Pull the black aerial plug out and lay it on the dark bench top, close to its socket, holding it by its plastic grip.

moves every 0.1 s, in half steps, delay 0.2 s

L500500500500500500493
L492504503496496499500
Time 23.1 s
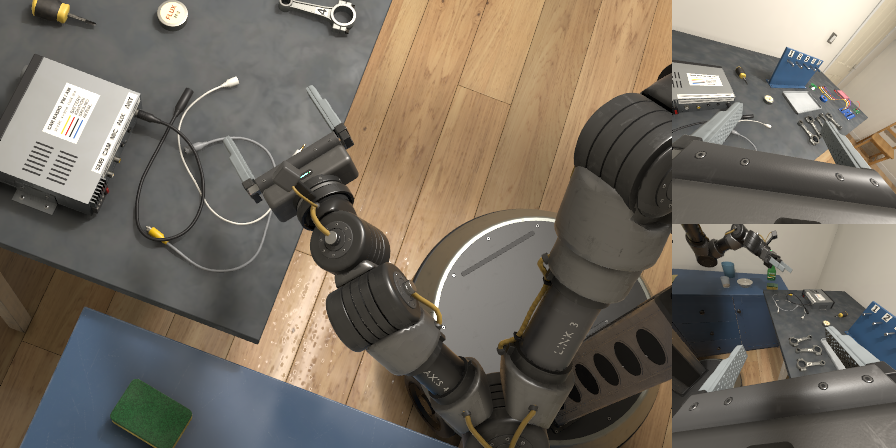C570 R596777483442537427419464546110e700734511 L516794383457529586582473550110e589803290

L482512511491492495486
L467522520486486492500
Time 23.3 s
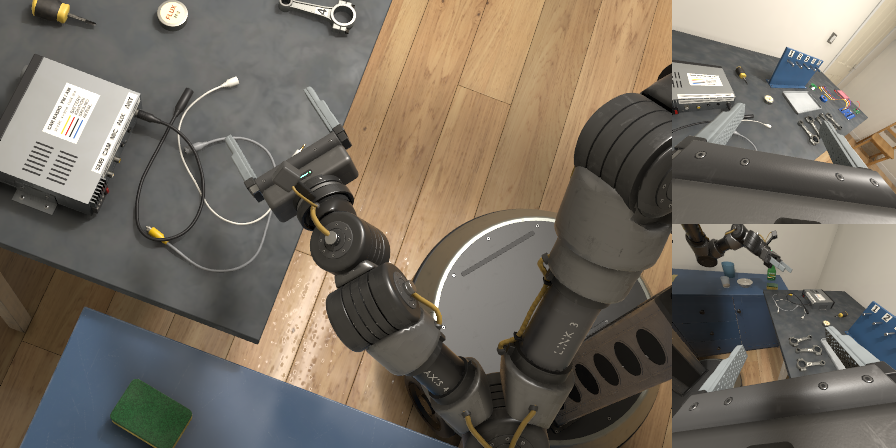C570 R596777483442537427419464546110e700734511 L516795383457529585582473551103e589803290

L456530526480480491488
L450536529476476490500
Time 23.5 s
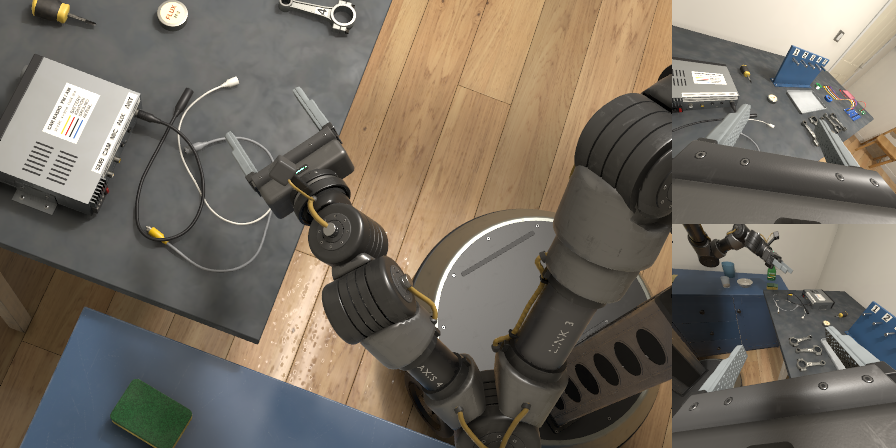C570 R596777483442537427419464546110e699734511 L514796384454533583579473555091e587803290

L450536527476474488488
L449536525476474488500
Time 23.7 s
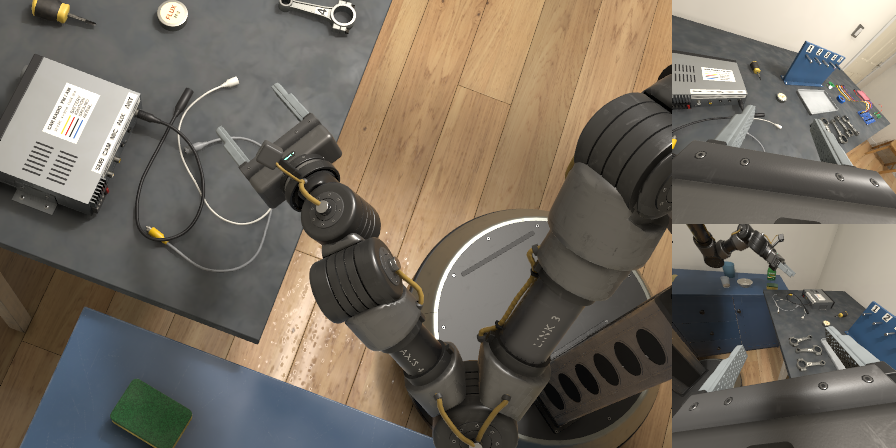C570 R596777483442537427419464546110e700734511 L509800387449541576574475563079e581803293

L451538524476476488487
L451540524476476488500
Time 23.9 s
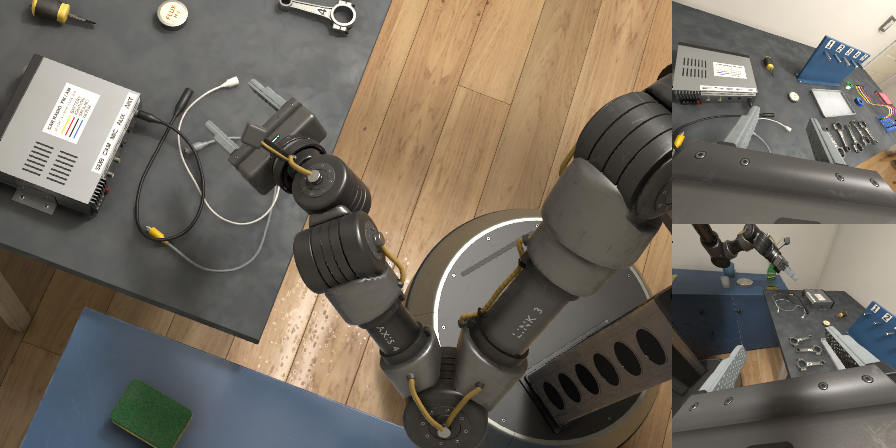C570 R596777483442537427419464546110e700734511 L504803389446547569568477569066e572802297

L453542522476476490488
L455542520474476490500
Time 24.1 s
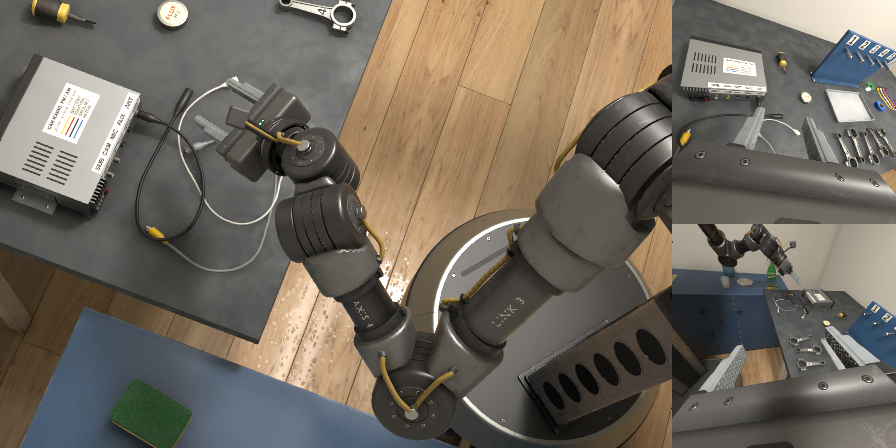C570 R596777483442537427419464546110e700734511 L498808392442557558559481578053e563800301

L457544520474476488491e409454562
L460542515478476490500e417448559
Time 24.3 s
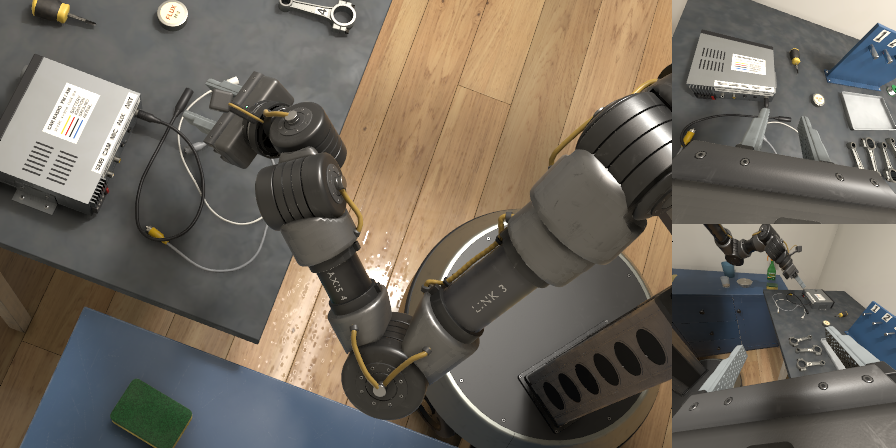C570 R596777483442537427419464546110e700734511 L494811394440562550553485583041e554797306

L467540510480480491496e434456554
L476532504485484492500e455470548
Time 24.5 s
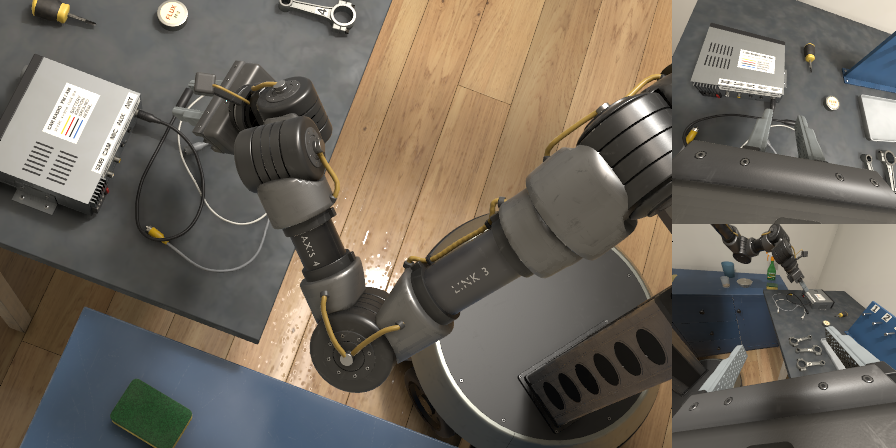C570 R596777483442537427419464546110e700734511 L488817397438570536543492590032e545792312

L484524503489488494500e472482539
L492516501493494495500e484490525
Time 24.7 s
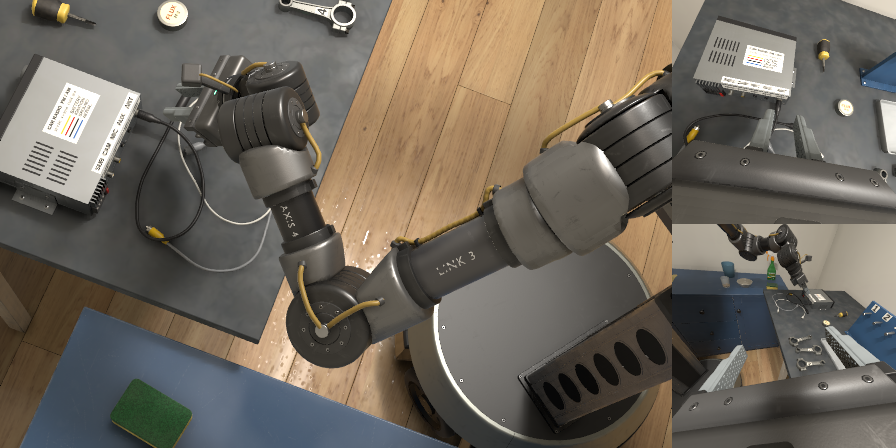C570 R596777483442537427419464546110e700734511 L485821398438574526536497593028e538788318

hold
hold
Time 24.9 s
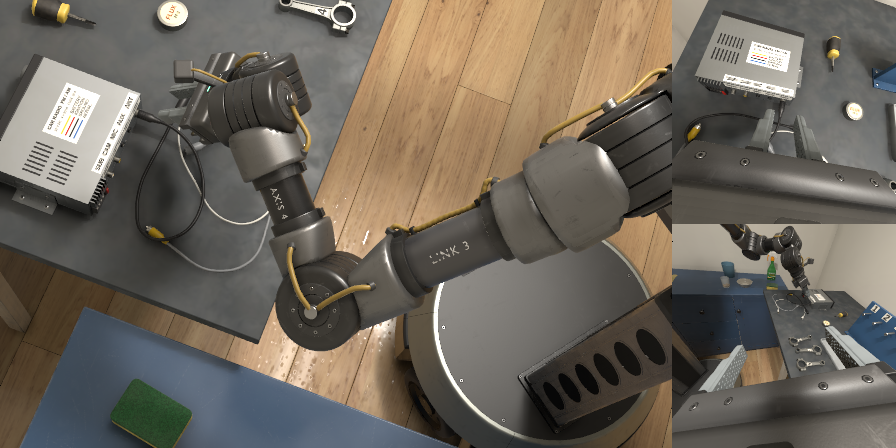C570 R596777483442537427419464546110e699734511 L483823398439576521533500595028e535786322

L500500500500500500500
hold
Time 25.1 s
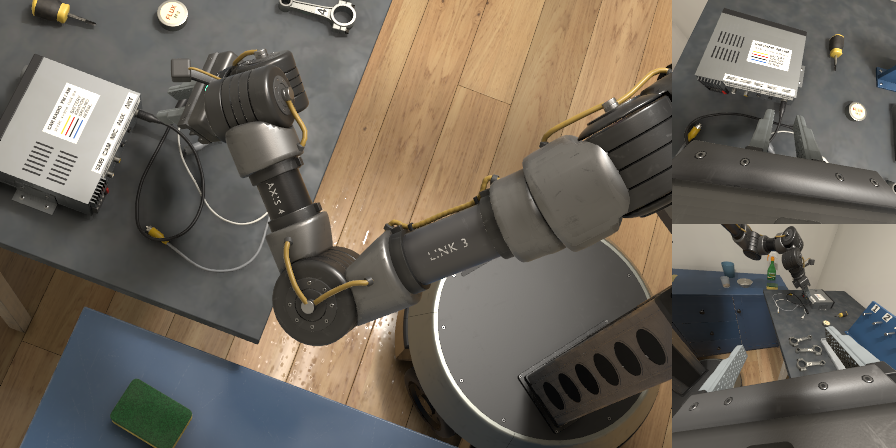C570 R596777483442537427419464546110e699734511 L483824398439577521532500595028e534785323

L498504502
L489518506
L477536510
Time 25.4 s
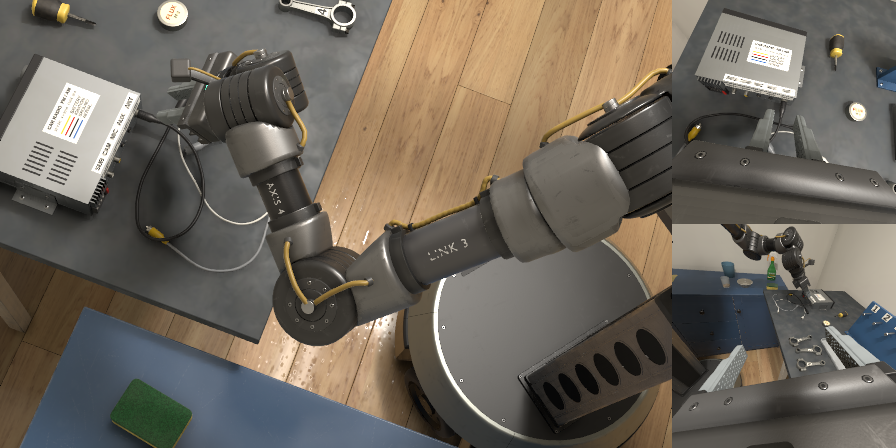C570 R596777483442537427419464546110e700734511 L483824398439577521532500595028e534785323

L469552511
L466558512
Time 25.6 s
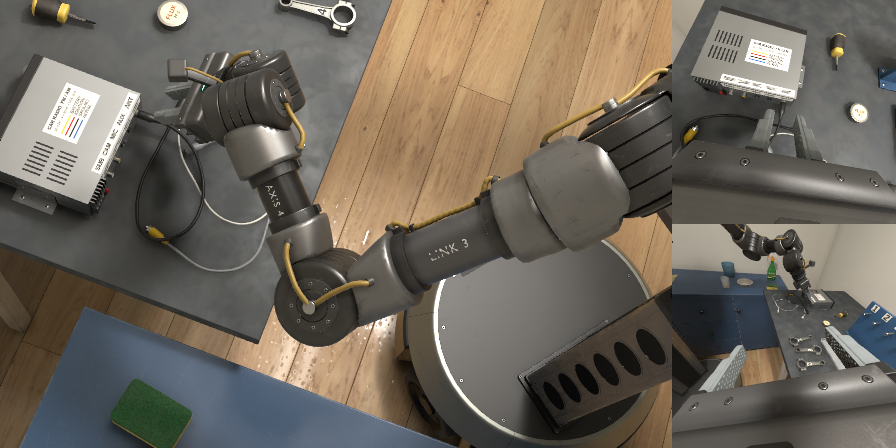C570 R596777483442537427419464546110e700734511 L481827399439577520532500595028e534786323

L471550509
L479536506
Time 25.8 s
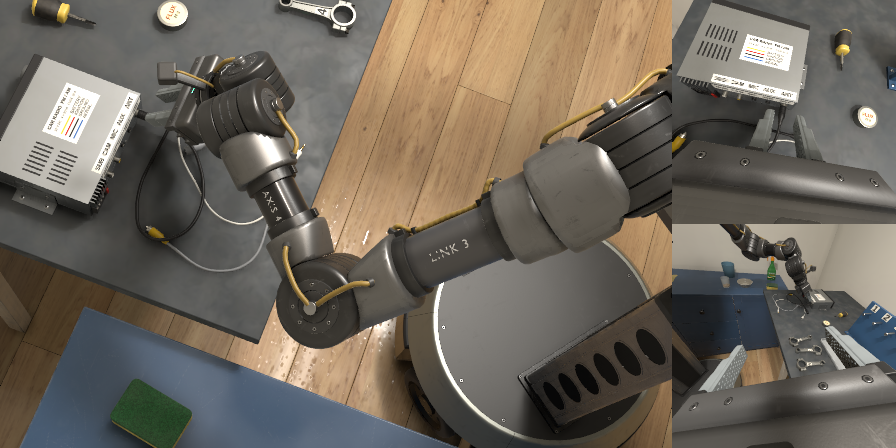C570 R596777483442537427419464546110e700734511 L478833400440577520532500595028e535786322

L489522504
L494514503
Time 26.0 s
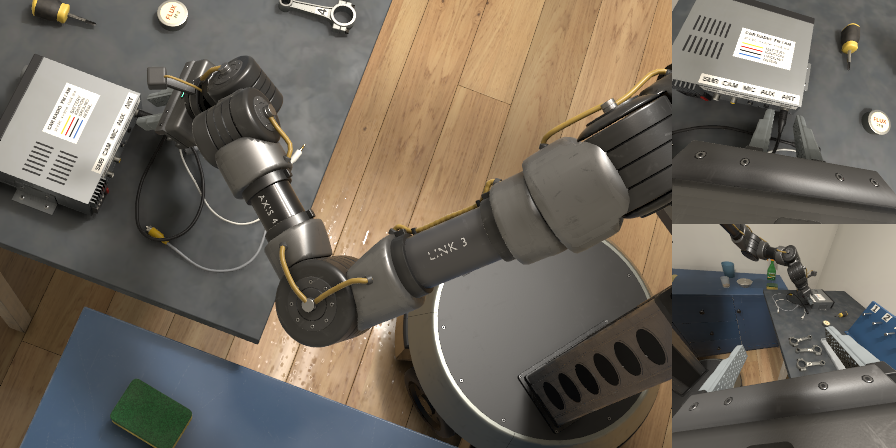C570 R596777483442537427419464546110e700734511 L475838401440577520532500595028e535786322

hold
hold
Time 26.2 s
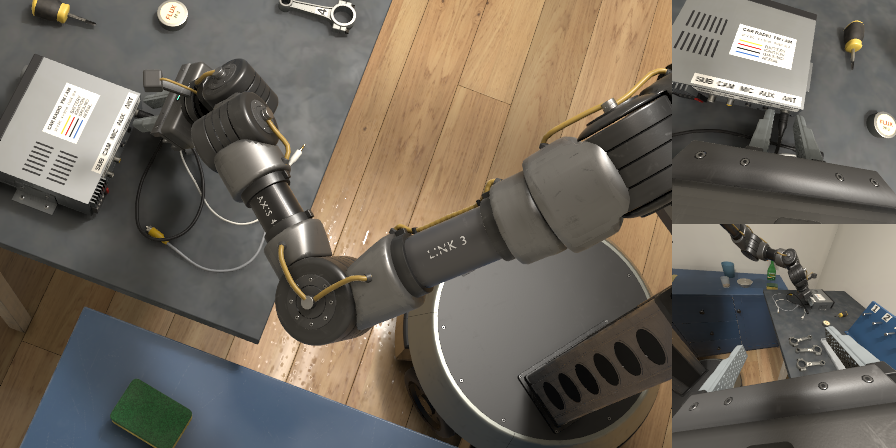C570 R596777483442537427419464546110e700734511 L474840401439577520532500595028e535786322

hold
L500500500500500502472
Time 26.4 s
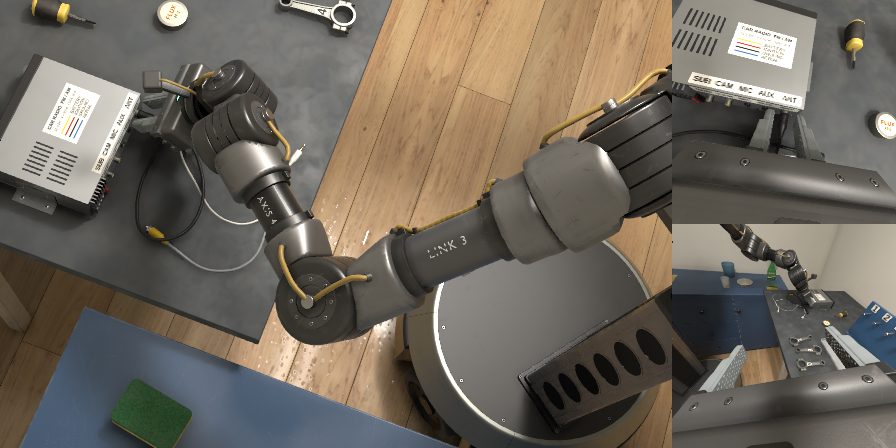C570 R596777483442537427419464546110e700734511 L474840401439577520532500595028e535786322

hold
hold
hold
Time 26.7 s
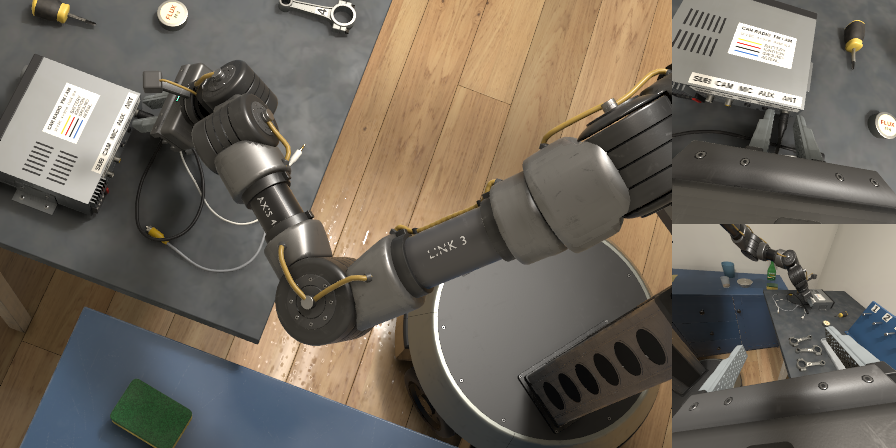C570 R596777483442537427419464546110e700734511 L474840401439577521532500595028e535786322

hold
hold
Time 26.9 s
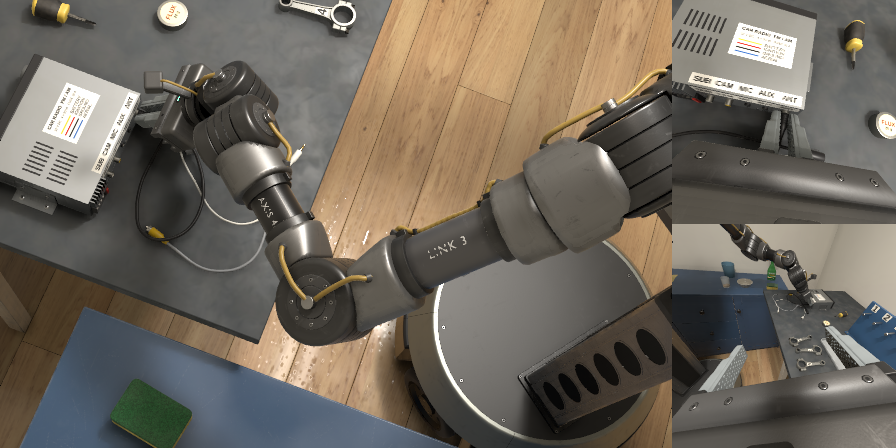C570 R596777483442537427419464546110e700734511 L474840401439576521532500595012e535786322

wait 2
L506500497
L511500496
L521500492
L533498488
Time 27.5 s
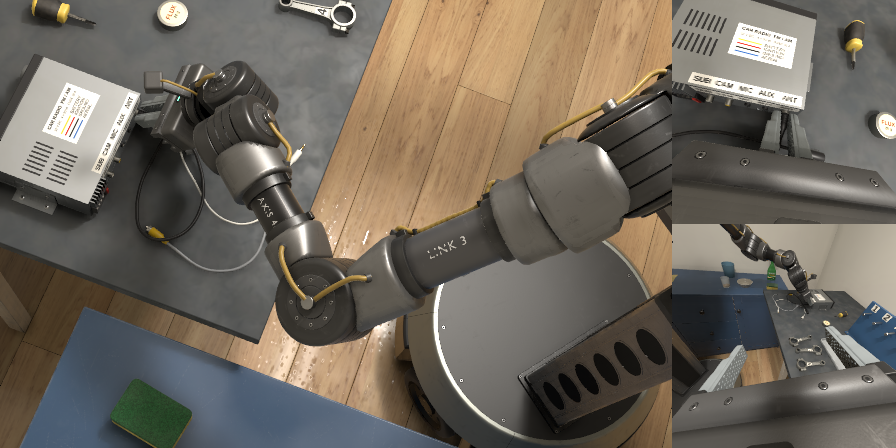C570 R596777483442537427419464546110e700734511 L474840401439576521532500595011e535786322

L542498485
L546498484
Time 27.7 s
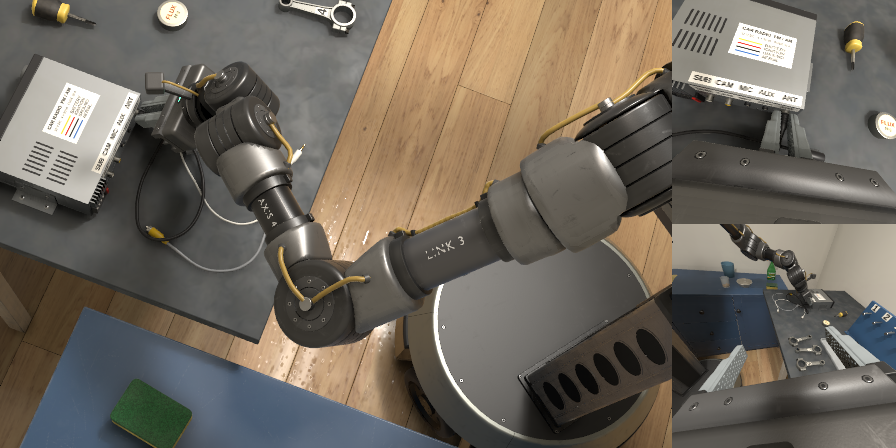C570 R595777483442537427419464546110e700734511 L474840401438576521532500595011e535786321

L540498487
L523498492500500498500
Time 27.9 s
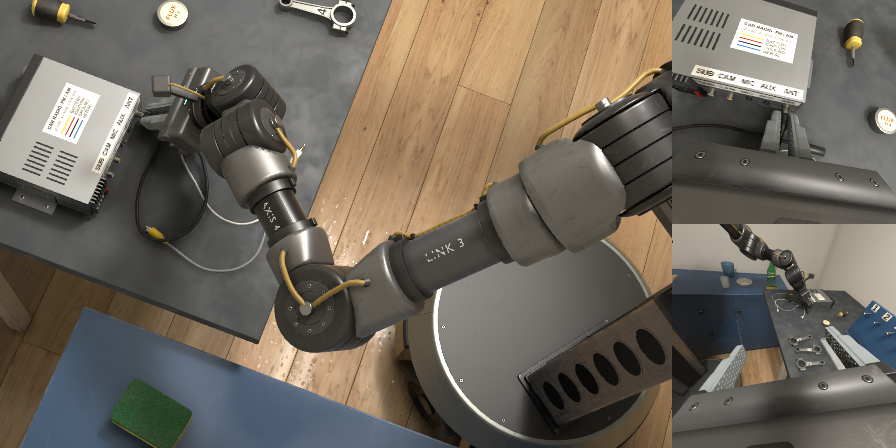C570 R595777483442537427419464546110e700734511 L477840400438576521532500595011e536786319

L508504497
hold
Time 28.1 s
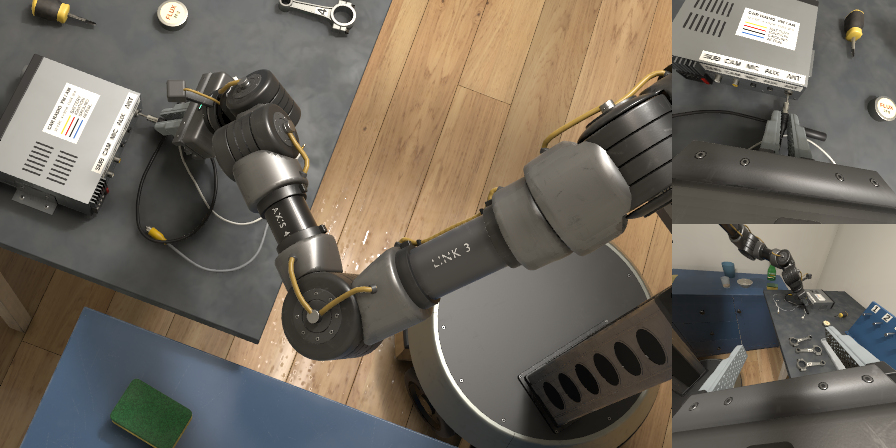C570 R596777483442537427419464546110e699734511 L482840398438576521532500595011e537786317

hold
hold
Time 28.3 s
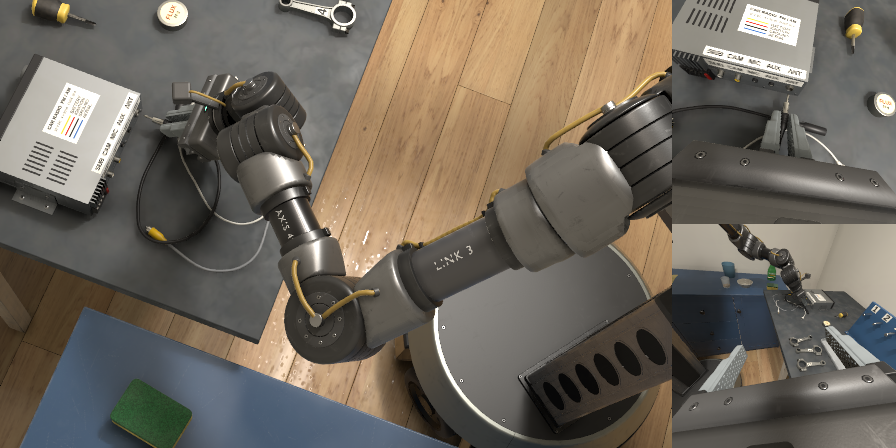C570 R596777483442537427419464546110e700734511 L483840398439576521532500595011e538787317

hold
L502498500
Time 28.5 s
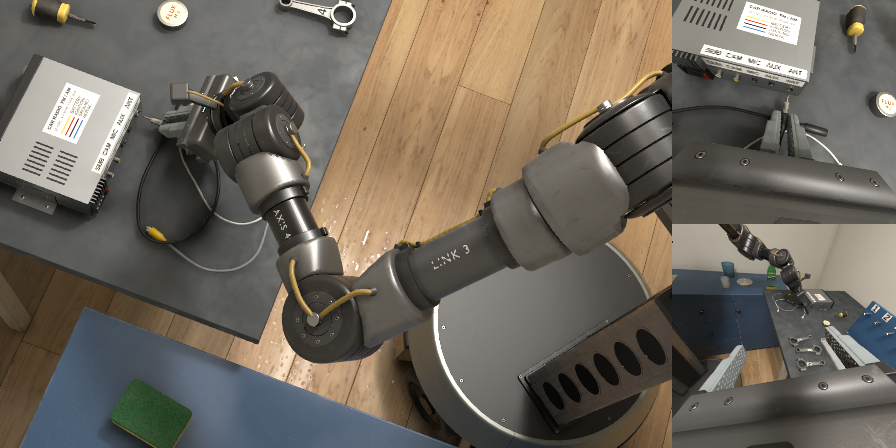C570 R595777483442537427419464546110e700734511 L482841398439577521532500595011e538787317

hold
L501500506500504500500
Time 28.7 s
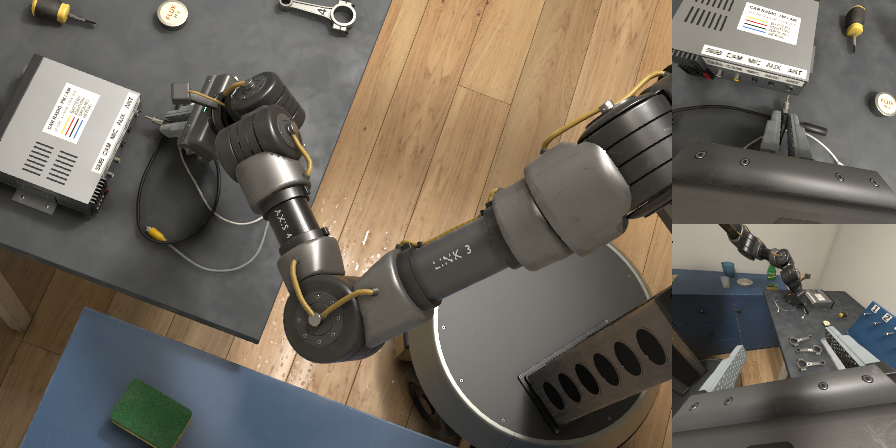C570 R596777483442537427419464546110e700734511 L483840398439577521532500595011e538787317

L503496518500512500500
L503494528500520500500
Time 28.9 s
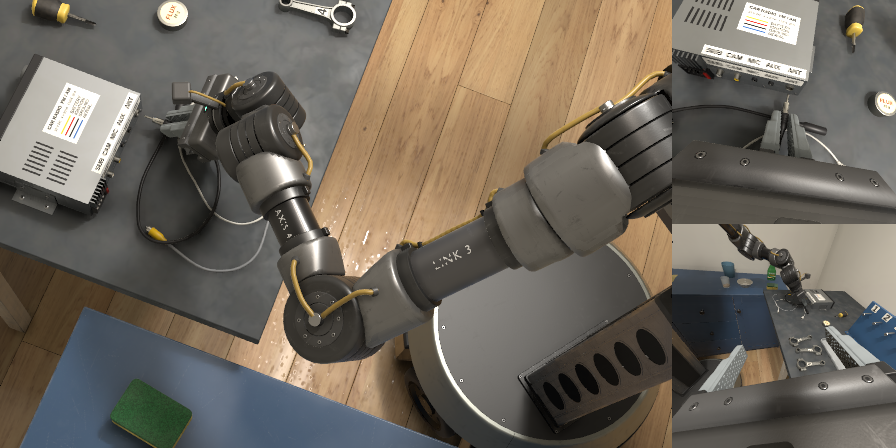C570 R596777483442537427419464546110e700734511 L483840398439577521532500595011e538787317

L498494537500526500500e491494510
L491496542500530500500e490494514
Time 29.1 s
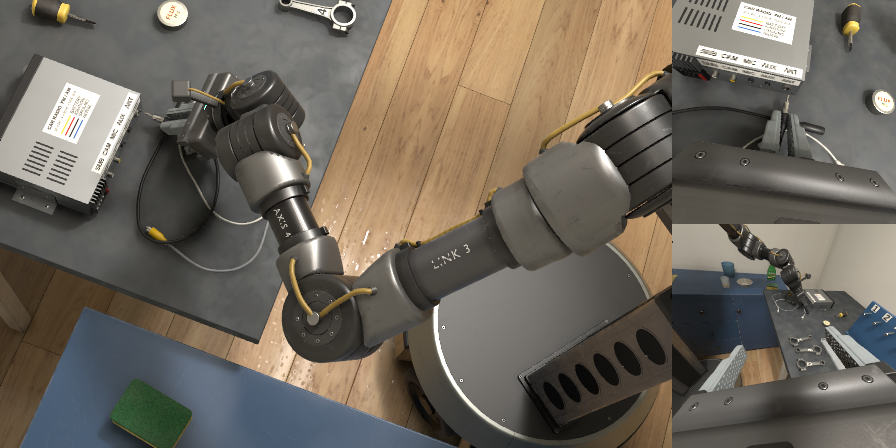C570 R596777483442537427419464546110e700734511 L483840400440577523536500593011e537786317

L483496543500532500500
L478500540500534500500
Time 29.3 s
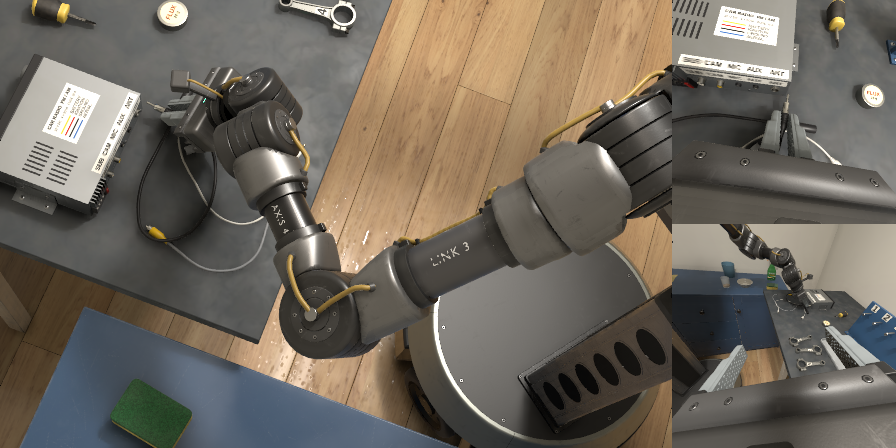C570 R596777483442537427419464546110e700734511 L483839403442577528544501590011e536785318

L475506535502532500500
L478514526502530500500
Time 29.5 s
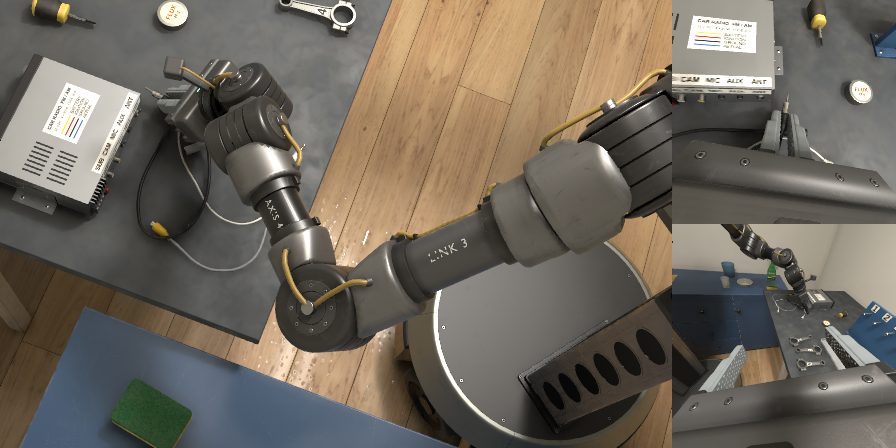C570 R596777483442537427419464546110e700734511 L481839408446577534554501584011e535784320

L484518515500524500500
L493520507500516500500
